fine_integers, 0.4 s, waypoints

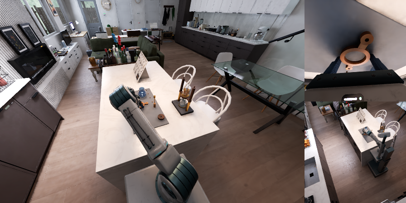R 717 10 26, 19 -40 -90, 91 42 1, 90. Base. Head -19 42. Camera 3 123 714, 70 -24 -67, -32 -95 0
71710,1000,2591,14713,23010,-3369,9000,0,0,0,-3291,7396

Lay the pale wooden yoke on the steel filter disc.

70273,2229,11561,12456,24128,-2819,8005,-2,0,-4,-3299,7401
